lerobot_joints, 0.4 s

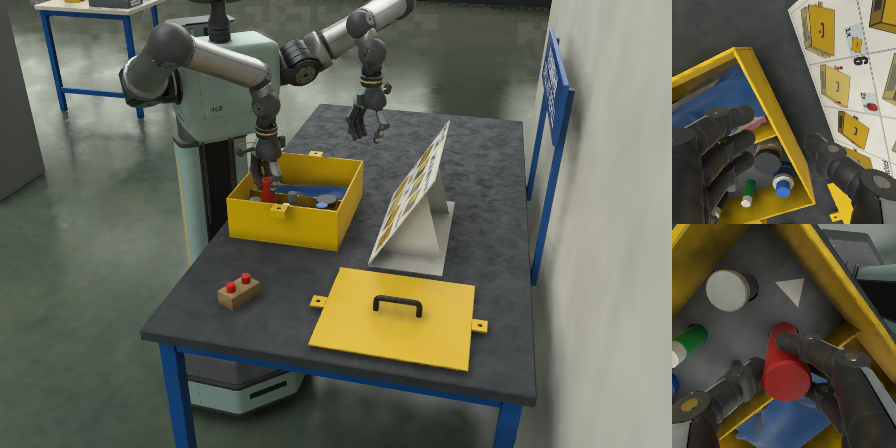R joints 121 5 -105 129 -60 18 27, 301 20 123, -4 -1 -100, -99 -15 4, 32, tips 0 -24 145, 23 3 145, 0 26 146, -23 15 146. L joints 153 58 -130 132 -82 33 -6, 385 301 243, 1 -1 -100, 95 32 0, 41, tips 0 26 145, 23 -33 146, 0 -32 147, -23 -33 147. Torso joints 666. Base. Camera 1802 -623 912, -75 44 -49, 50 87 1
{"right_j1.pos": 121.1, "right_j2.pos": 4.5, "right_j3.pos": -105.2, "right_j4.pos": 129.3, "right_j5.pos": -60.0, "right_j6.pos": 18.3, "right_j7.pos": 26.6, "right_grip.pos": 25, "right_thumb_x.pos": 0.0, "right_thumb_y.pos": -23.8, "right_thumb_z.pos": 144.6, "right_index_x.pos": 23.0, "right_index_y.pos": 2.8, "right_index_z.pos": 145.0, "right_middle_x.pos": 0.0, "right_middle_y.pos": 25.7, "right_middle_z.pos": 146.3, "right_ring_x.pos": -23.0, "right_ring_y.pos": 15.2, "right_ring_z.pos": 146.3, "left_j1.pos": 153.1, "left_j2.pos": 57.7, "left_j3.pos": -130.1, "left_j4.pos": 131.9, "left_j5.pos": -81.9, "left_j6.pos": 32.7, "left_j7.pos": -5.8, "left_grip.pos": 32, "left_thumb_x.pos": 0.0, "left_thumb_y.pos": 26.3, "left_thumb_z.pos": 144.6, "left_index_x.pos": 23.0, "left_index_y.pos": -32.7, "left_index_z.pos": 146.4, "left_middle_x.pos": 0.0, "left_middle_y.pos": -32.3, "left_middle_z.pos": 146.7, "left_ring_x.pos": -23.0, "left_ring_y.pos": -32.5, "left_ring_z.pos": 146.6, "t1.pos": 666.0, "forward.pos": 0.0, "left.pos": 0.0, "turn_left.pos": 0.0}

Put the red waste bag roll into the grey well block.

{"right_j1.pos": 119.3, "right_j2.pos": 3.6, "right_j3.pos": -106.7, "right_j4.pos": 129.1, "right_j5.pos": -59.6, "right_j6.pos": 15.8, "right_j7.pos": 26.5, "right_grip.pos": 13, "right_thumb_x.pos": 0.0, "right_thumb_y.pos": -7.4, "right_thumb_z.pos": 139.3, "right_index_x.pos": 23.0, "right_index_y.pos": 3.2, "right_index_z.pos": 145.1, "right_middle_x.pos": 0.0, "right_middle_y.pos": 12.6, "right_middle_z.pos": 142.4, "right_ring_x.pos": -23.0, "right_ring_y.pos": 1.8, "right_ring_z.pos": 141.4, "left_j1.pos": 153.1, "left_j2.pos": 57.7, "left_j3.pos": -130.1, "left_j4.pos": 131.9, "left_j5.pos": -81.9, "left_j6.pos": 32.7, "left_j7.pos": -5.8, "left_grip.pos": 33, "left_thumb_x.pos": 0.0, "left_thumb_y.pos": 26.4, "left_thumb_z.pos": 144.5, "left_index_x.pos": 23.0, "left_index_y.pos": -32.8, "left_index_z.pos": 146.3, "left_middle_x.pos": 0.0, "left_middle_y.pos": -32.5, "left_middle_z.pos": 146.8, "left_ring_x.pos": -23.0, "left_ring_y.pos": -32.9, "left_ring_z.pos": 146.7, "t1.pos": 666.1, "forward.pos": 0.1, "left.pos": -0.1, "turn_left.pos": 0.0}
